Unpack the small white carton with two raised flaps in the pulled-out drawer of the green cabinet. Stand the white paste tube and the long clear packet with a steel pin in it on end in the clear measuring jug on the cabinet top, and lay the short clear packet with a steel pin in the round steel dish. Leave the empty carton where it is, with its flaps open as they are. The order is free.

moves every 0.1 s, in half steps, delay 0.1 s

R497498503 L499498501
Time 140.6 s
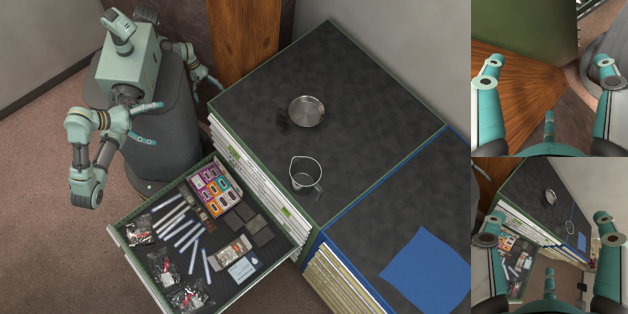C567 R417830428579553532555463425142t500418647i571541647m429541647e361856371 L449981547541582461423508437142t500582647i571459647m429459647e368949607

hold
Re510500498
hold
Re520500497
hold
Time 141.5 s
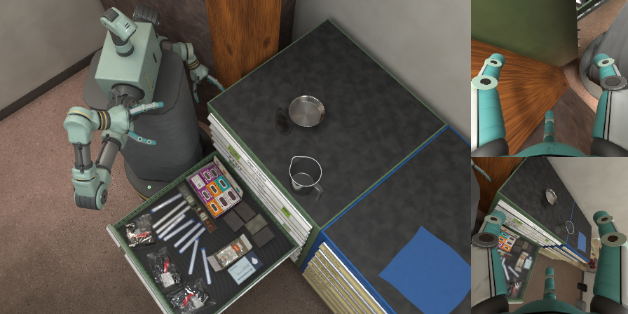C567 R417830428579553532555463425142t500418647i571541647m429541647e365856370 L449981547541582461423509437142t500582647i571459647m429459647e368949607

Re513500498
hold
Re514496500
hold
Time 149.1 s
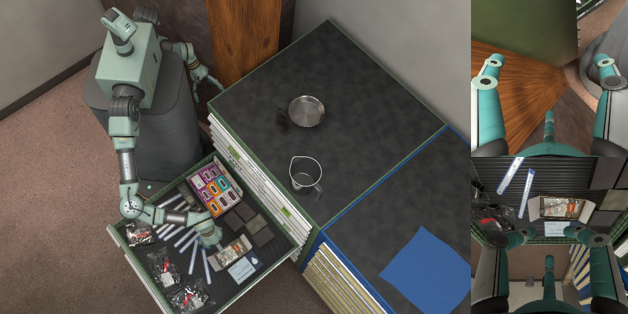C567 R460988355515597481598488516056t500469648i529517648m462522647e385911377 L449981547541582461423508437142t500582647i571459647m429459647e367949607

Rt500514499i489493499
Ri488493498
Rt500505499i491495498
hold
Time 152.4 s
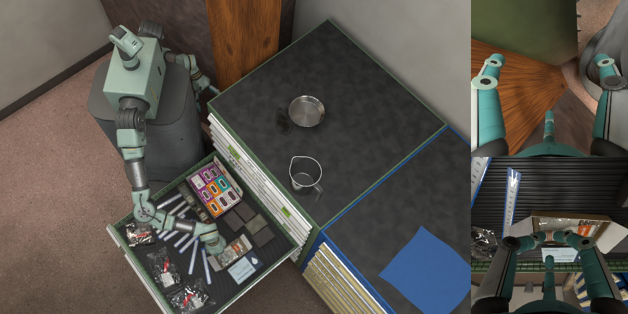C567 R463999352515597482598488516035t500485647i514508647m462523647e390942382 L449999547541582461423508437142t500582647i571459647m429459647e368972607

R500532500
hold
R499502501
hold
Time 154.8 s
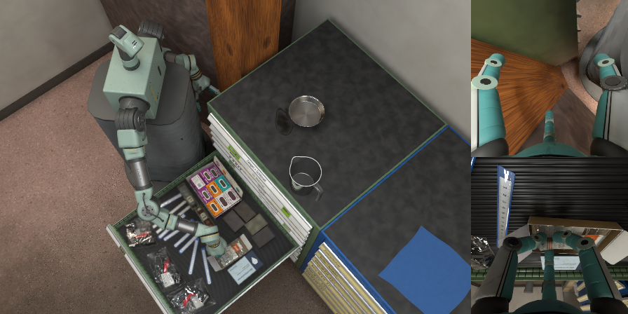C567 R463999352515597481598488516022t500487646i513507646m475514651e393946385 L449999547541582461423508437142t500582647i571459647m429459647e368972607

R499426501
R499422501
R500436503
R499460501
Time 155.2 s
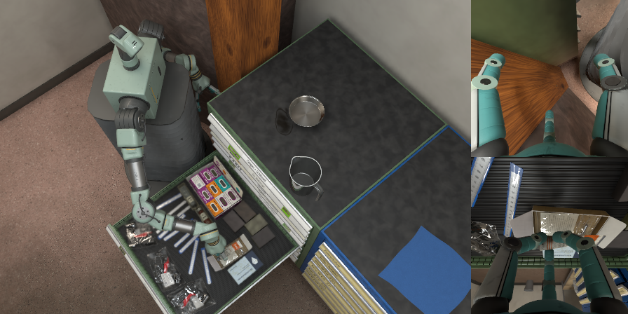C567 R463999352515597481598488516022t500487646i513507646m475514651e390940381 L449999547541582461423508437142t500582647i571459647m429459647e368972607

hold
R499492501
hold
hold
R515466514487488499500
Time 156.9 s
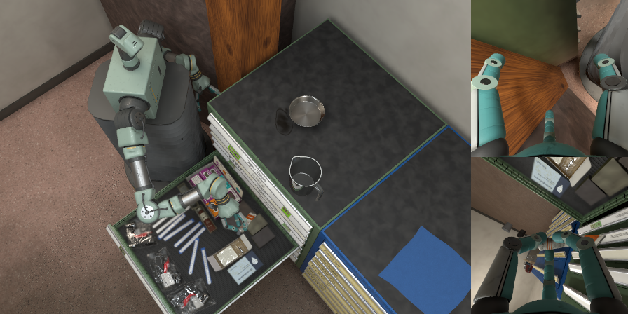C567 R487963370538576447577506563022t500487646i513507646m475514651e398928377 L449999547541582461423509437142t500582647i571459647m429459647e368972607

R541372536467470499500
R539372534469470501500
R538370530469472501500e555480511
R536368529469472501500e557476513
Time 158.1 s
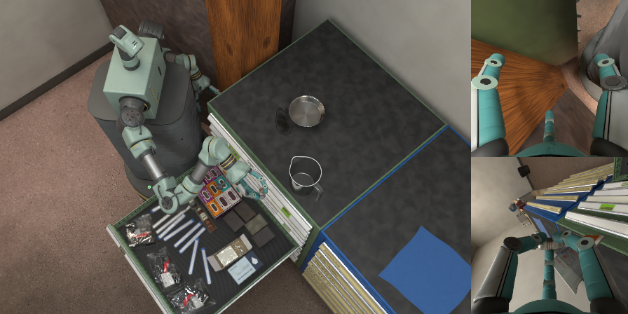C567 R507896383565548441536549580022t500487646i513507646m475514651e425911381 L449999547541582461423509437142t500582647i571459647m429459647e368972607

R559382531475470506500
R567394534475470506500
R574404535473470508500
R583418537473470508500
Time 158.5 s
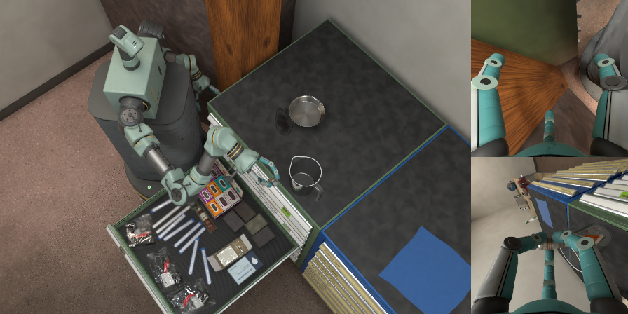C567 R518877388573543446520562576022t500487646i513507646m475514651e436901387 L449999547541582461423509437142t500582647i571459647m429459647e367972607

R592428540473470508500
R600444543475468509500
R607456544475468509500
R614472545475468509500
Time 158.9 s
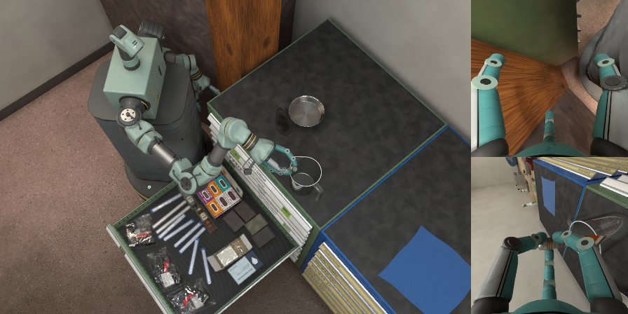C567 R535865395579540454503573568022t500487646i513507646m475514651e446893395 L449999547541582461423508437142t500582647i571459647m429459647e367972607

R617486545475468509500
R607498541475468509500
R587504533476468511500
R553504520483478506500
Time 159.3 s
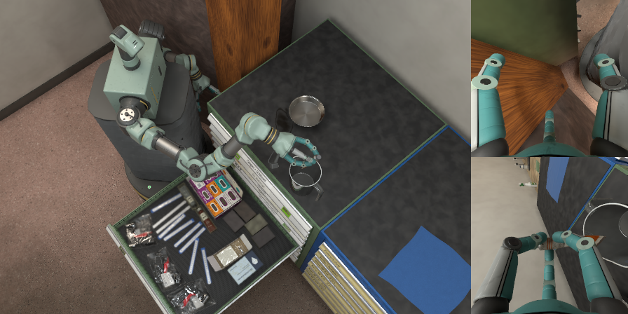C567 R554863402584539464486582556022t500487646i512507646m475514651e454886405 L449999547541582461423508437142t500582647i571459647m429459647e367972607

R524502509
hold
hold
hold
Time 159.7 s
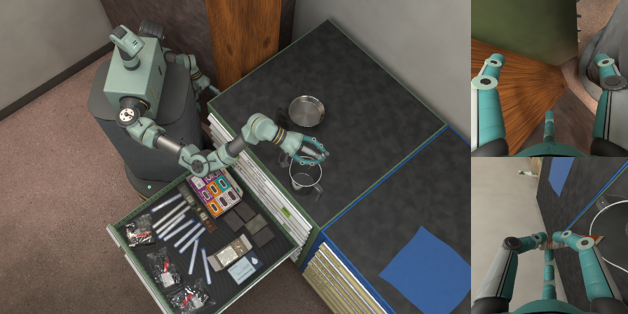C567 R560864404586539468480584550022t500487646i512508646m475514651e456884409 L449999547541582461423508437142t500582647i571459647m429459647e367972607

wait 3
R496498502
hold
R496498502
hold
hold
R490524502
R486552500500500503500
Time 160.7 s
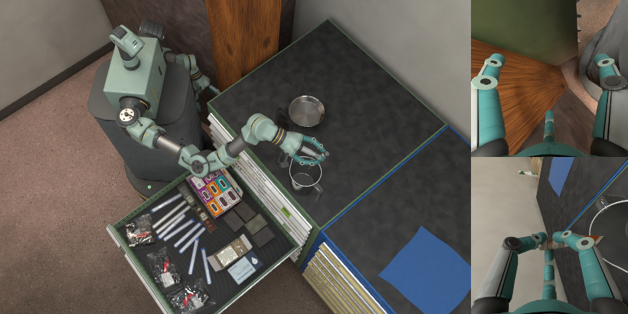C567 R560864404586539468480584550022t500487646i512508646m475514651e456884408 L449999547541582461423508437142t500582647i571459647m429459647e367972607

R486576500
R490582499500502503500
R494574500
R496564502
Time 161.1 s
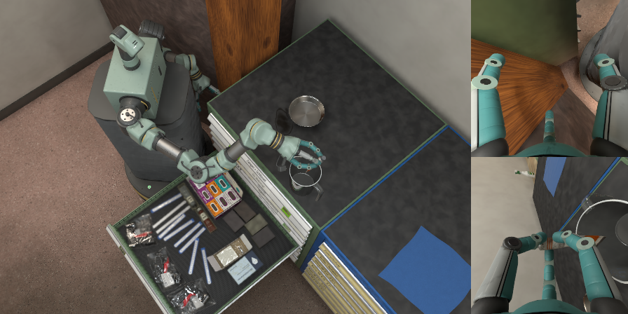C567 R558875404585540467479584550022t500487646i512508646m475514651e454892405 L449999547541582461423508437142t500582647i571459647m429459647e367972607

R497552503
R497544503
R497526500
R497512500
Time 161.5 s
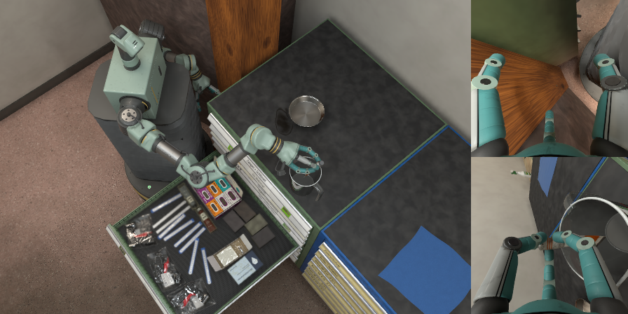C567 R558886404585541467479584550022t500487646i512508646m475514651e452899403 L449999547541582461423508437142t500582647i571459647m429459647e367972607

hold
hold
hold
Rt500500501i499499500m495503500
Ri498498500m492504500
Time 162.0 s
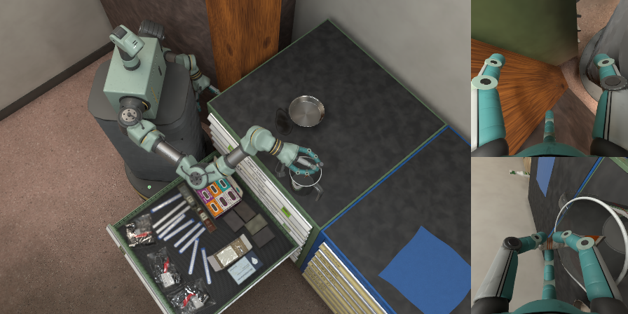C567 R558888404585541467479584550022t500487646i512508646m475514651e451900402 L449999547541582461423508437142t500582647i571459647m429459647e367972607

Rt500499501m490505500
Rm495503499
Rt500500499i501500500m500501497
Ri501501500m501500497
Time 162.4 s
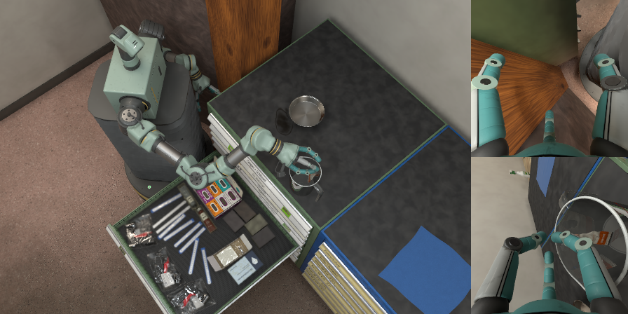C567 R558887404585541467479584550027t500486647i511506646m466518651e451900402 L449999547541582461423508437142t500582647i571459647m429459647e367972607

Rm502500497
Rm501500498
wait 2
R485466507t500490500i509505500m511494500
R470438508499500501500t500482500i516509500m503498500
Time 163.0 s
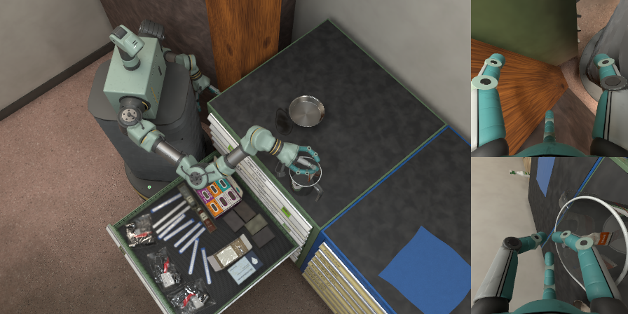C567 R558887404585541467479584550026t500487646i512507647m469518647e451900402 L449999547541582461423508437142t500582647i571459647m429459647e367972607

R445424497497500506500t500475500i522513500m495503500
R423436479496500510500t500475500i523513500m485509499
R405470457493500516500
R396504438491502521500
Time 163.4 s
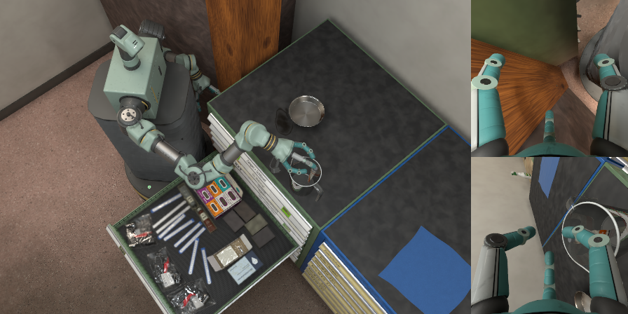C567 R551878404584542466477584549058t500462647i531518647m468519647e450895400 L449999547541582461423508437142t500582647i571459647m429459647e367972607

R396532429488502524500m496502500
R399552429488500527500
R406570436488500527500
R414582443489500526500
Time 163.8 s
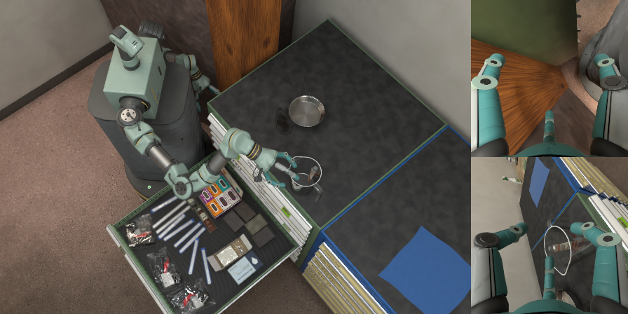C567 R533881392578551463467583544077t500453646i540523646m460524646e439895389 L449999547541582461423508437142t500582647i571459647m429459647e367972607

R422596451489500526500
R429604455489500526500
R434608459489500526500
R437610459488500524500
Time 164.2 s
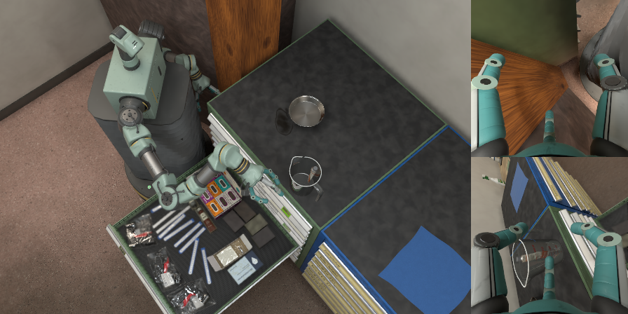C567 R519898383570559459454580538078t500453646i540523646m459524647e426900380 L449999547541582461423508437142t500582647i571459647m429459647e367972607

R437612459488500524500
R437612459488500524500
R438612461489500526500
R440612462489500526500
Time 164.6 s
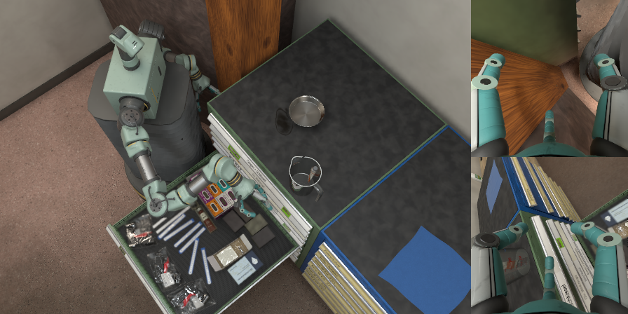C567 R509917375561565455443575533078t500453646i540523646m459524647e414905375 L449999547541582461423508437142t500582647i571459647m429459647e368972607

R441614463489502526500
R444616463488502524500
R445618465488500524500
R448618465488500524500
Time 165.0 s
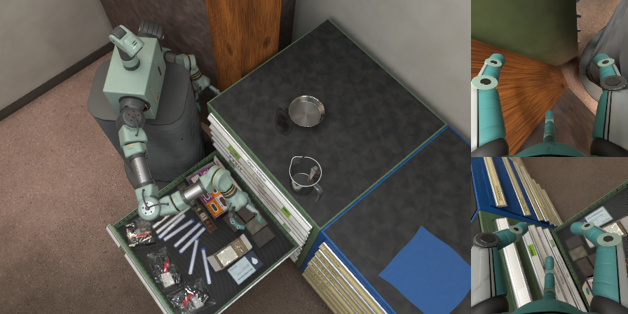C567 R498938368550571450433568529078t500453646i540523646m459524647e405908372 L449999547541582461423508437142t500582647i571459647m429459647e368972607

R450620466488500524500
R452620466488500524500
R454620467488500524500
R455622469488500524500
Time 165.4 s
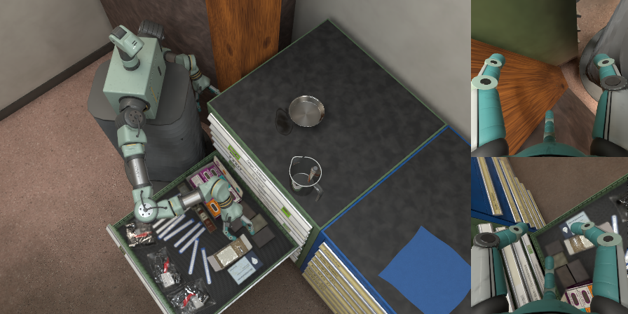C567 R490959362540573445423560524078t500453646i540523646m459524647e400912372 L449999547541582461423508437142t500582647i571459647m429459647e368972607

R457622470489500523500
R457624470489500523500
R461624471489500523500
R464624474489500523500
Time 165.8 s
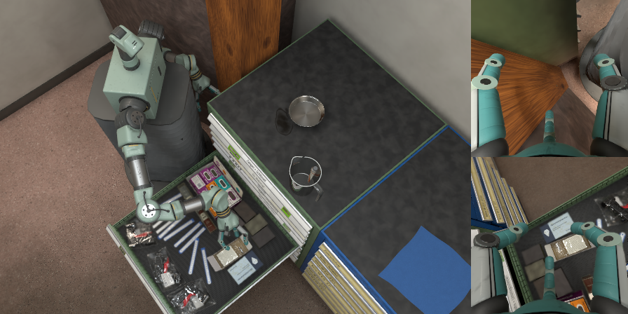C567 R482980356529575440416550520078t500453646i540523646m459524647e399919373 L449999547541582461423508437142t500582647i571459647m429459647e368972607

R473620482493500516500
R481614491
R490600496
R494584500499500501500
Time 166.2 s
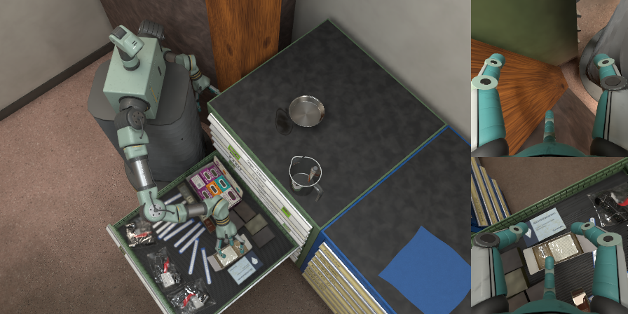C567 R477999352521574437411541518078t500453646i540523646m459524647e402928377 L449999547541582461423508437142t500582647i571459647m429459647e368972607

R497554500
R499524501
hold
hold
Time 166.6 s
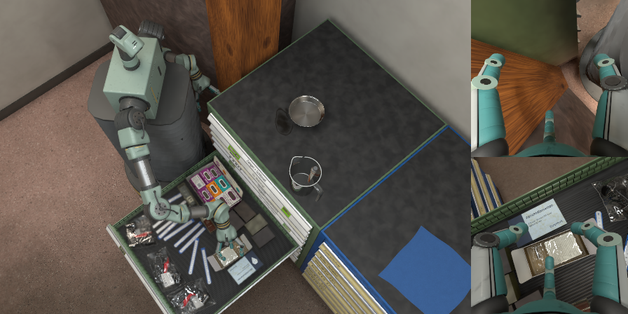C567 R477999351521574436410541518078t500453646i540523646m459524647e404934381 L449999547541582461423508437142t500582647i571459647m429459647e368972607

hold
hold
hold
R501496501
R501494501
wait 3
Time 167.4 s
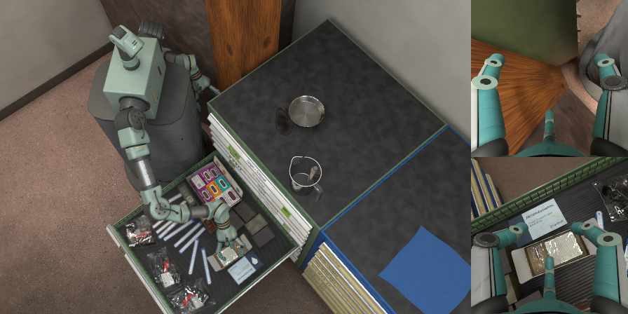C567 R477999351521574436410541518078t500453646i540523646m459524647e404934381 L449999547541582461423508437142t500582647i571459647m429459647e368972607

Ri510506500
Ri512507501
Ri513508500
Ri510506500
Ri509505500
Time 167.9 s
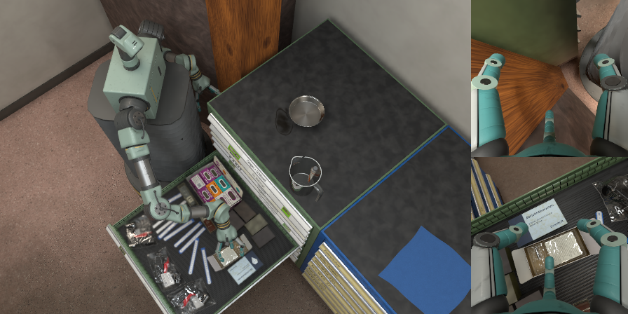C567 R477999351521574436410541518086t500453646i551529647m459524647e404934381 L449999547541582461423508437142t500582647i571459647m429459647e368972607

Ri507504500
Ri507504500
Ri506504500
Ri506504499
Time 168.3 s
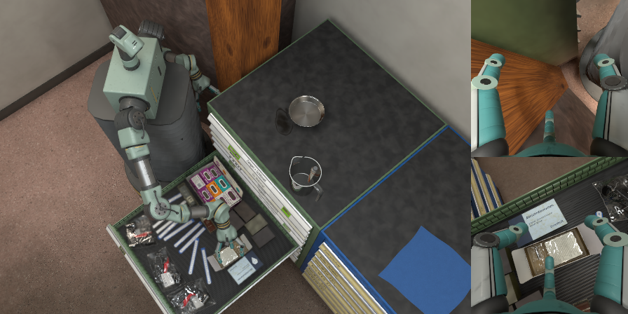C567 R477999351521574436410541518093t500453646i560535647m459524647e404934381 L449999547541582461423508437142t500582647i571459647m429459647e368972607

Ri506504499
Ri506504499
Ri506503499
Ri506503499
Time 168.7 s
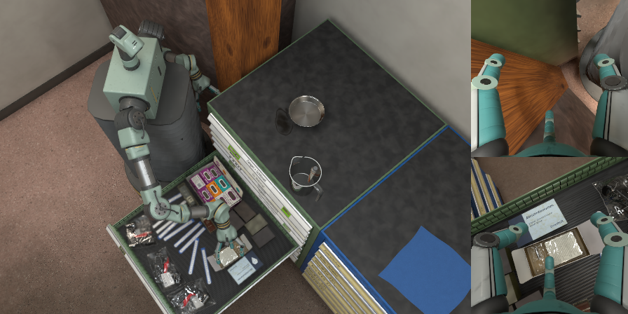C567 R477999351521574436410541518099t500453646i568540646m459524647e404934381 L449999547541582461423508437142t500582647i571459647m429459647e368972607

Ri505502498
R494510500497500500500i503502499
R487534493493498504500
R481550491492498506500
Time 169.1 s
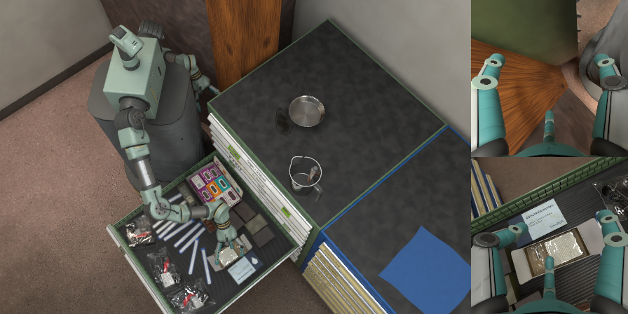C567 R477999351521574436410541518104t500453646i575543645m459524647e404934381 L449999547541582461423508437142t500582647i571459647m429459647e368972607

R484548491492498506500
R490536496494498503500
R493528502
R496518504
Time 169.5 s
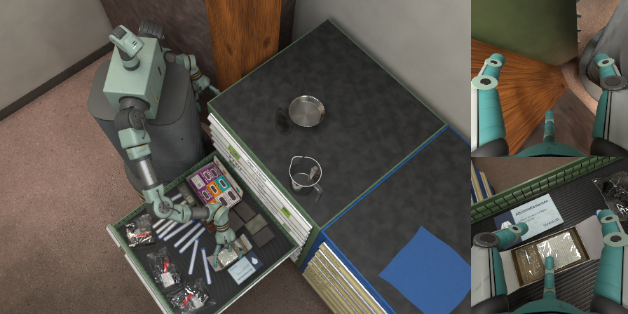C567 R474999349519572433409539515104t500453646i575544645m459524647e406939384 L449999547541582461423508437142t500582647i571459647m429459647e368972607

R500508506501500499500
R504504507504502496500
R510502510506502494500
R514502511508502494500
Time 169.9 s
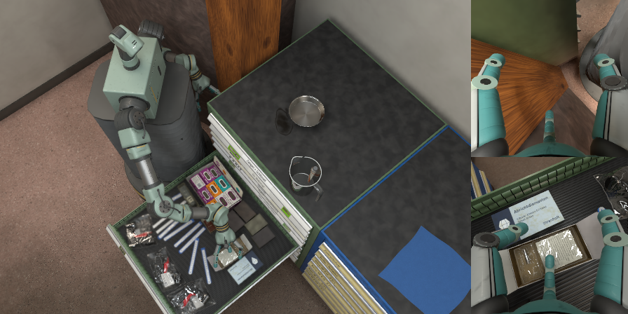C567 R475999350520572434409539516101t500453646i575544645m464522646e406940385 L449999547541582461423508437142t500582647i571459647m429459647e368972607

R516502512508502494500
R516500512508502494500
R517500514508502494500
R519500512508502494500
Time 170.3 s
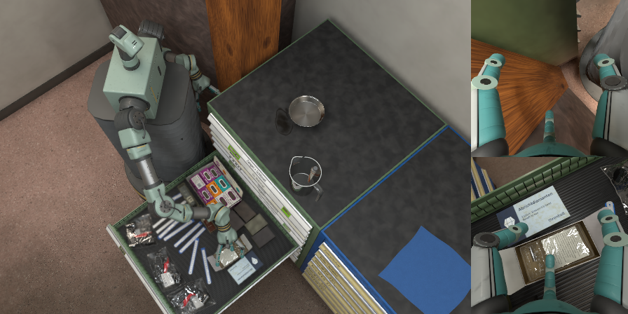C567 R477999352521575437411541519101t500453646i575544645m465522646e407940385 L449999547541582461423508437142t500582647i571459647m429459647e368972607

R519500512507502493500
R516500512507502493500
R513500512506502494500
R510494510504502496500
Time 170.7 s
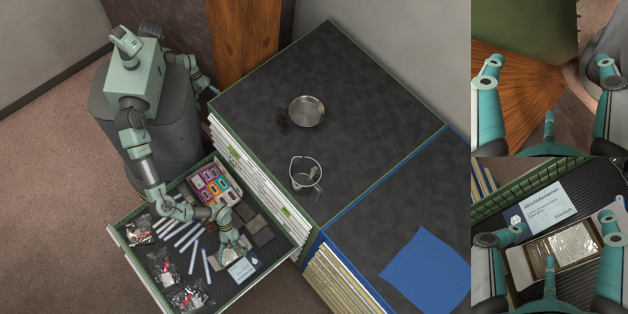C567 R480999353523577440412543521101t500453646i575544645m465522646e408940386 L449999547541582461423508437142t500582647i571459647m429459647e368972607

R510486507503500497500
R509482505
R509486505501500499500
R506496506
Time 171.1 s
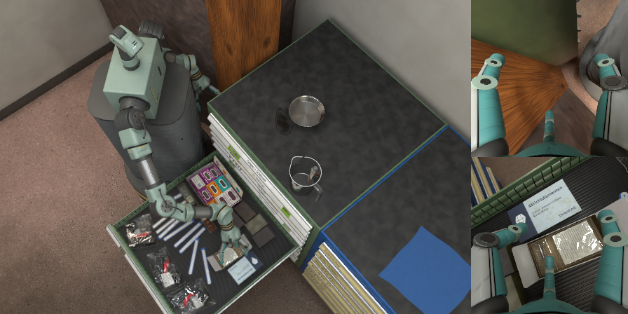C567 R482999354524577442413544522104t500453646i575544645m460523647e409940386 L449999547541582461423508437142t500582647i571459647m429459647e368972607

R503508506
R500512506
hold
hold
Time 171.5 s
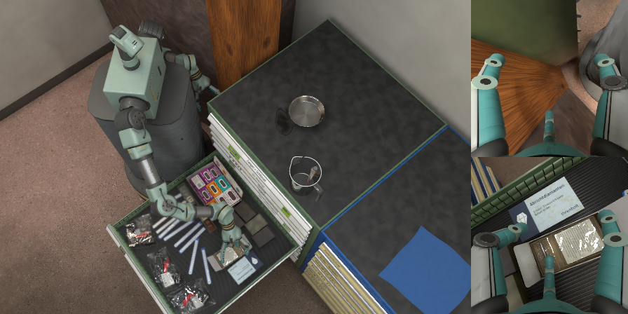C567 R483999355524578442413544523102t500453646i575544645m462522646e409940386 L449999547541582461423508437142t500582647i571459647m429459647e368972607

R497502500
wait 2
R498488496
R495478490497500500500
R488472478493500504500
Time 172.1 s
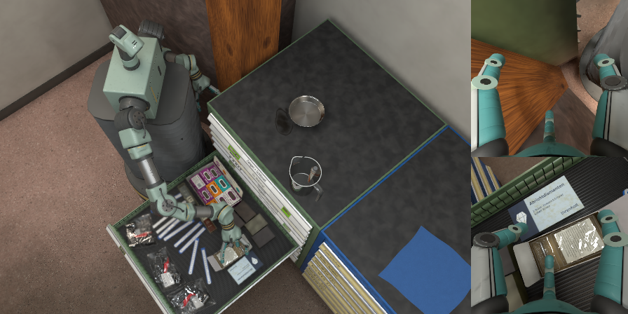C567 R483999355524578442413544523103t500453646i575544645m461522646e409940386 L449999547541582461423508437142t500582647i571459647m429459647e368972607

R477476469487498507500
R469488465483496512500
R467498468482496513500
R474506478486496509500
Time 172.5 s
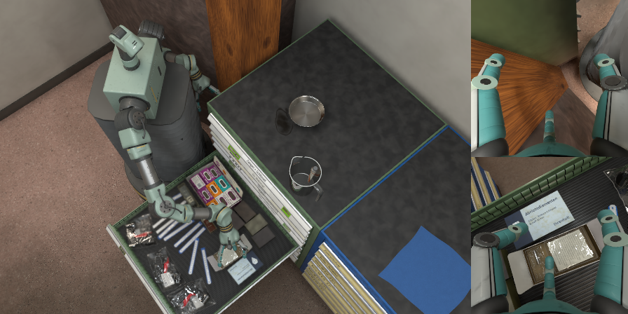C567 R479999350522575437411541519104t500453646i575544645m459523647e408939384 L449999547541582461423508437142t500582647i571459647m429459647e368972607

R483510489492498506500
R491514497
R494514503
R499508504
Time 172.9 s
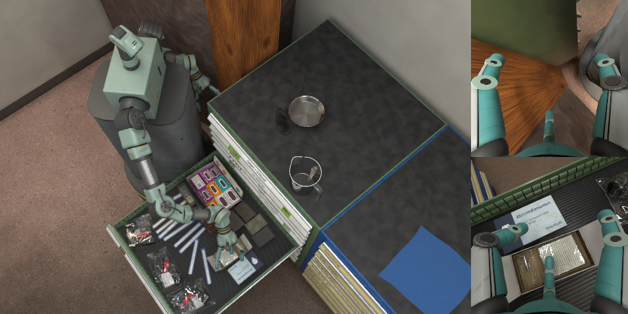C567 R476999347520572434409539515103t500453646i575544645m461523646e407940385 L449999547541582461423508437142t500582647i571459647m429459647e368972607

R503506506501500499500
R507504507504502496500
R512504508506502494500
R512502508506502494500
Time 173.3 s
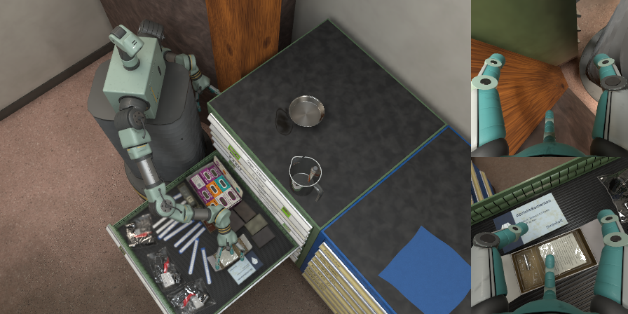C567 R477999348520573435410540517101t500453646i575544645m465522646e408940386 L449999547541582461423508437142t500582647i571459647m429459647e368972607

R512502511
R509502508504500496500
hold
R502500504501500499500
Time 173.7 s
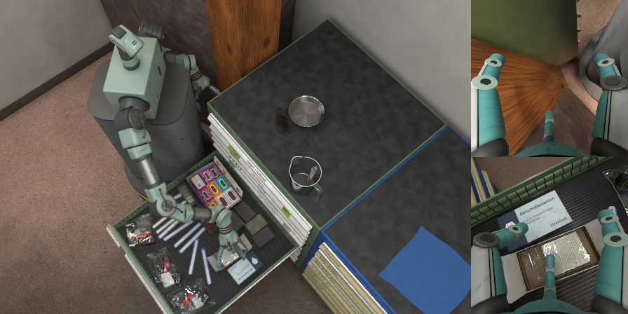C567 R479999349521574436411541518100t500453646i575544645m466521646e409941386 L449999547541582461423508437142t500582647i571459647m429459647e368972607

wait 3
R502502504501500499500
R503502506
R506502508503502497500
R507502510503502497500
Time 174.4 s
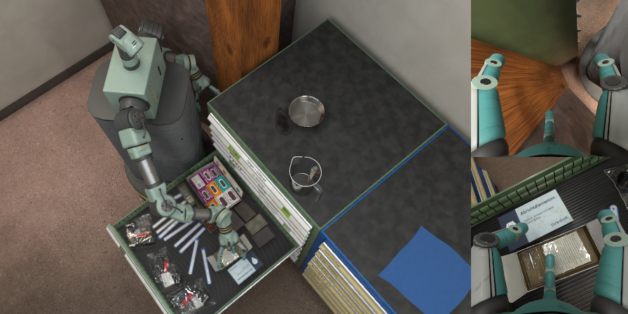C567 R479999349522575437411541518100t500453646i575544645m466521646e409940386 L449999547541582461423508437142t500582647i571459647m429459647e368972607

R507502510504502496500
R507502510
R506502508504500496500
R507502507504500496500
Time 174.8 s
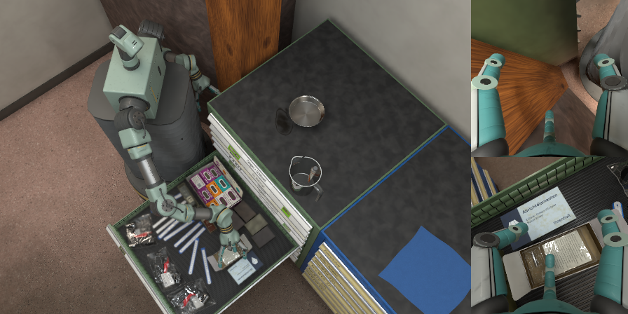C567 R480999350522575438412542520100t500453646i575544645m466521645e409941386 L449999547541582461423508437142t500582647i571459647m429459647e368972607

R507502507
R509502508504502498500
R509502508504502498500
R507502507504502496500
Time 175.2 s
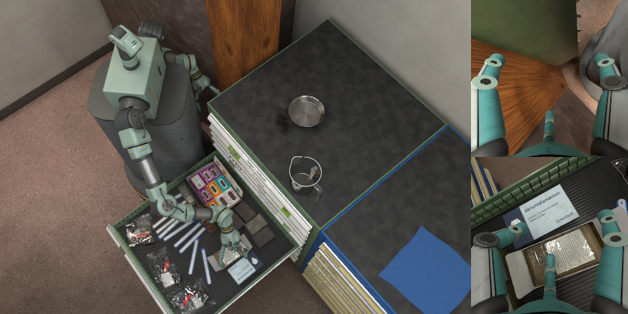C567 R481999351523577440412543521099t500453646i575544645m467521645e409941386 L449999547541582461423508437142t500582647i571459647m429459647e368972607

hold
hold
hold
R499500504500500500500
hold
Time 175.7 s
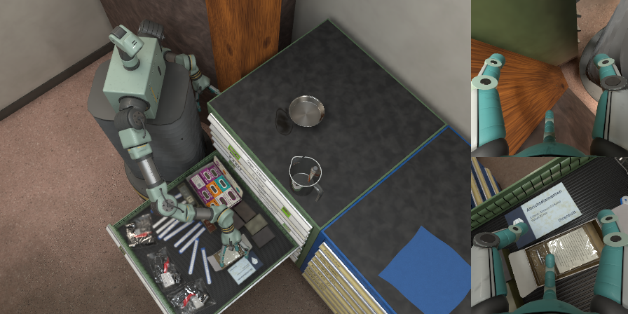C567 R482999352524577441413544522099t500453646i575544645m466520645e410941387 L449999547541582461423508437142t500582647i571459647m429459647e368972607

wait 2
R500490506
R500482508501500499500
R505482515
R505488518
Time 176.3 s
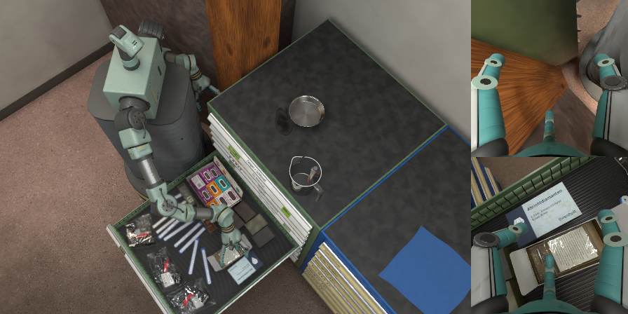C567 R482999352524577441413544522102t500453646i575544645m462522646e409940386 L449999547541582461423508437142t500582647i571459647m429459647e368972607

R505502518
R499512513501500499500
R494514503507502496500
R491510495514504491500
